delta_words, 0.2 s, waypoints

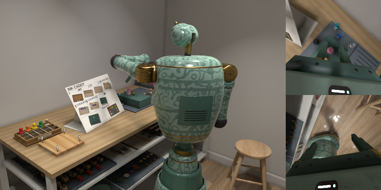R 442 882 1772, 0 100 0, 99 0 12, 110. L -107 544 1939, -58 81 11, 18 0 98, 36. Base. Camera 1573, 1 32 95, 100 -2 0

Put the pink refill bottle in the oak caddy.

R right 0 L right 7 down 27 away 1 ccw 1 tipright 1 B500500500
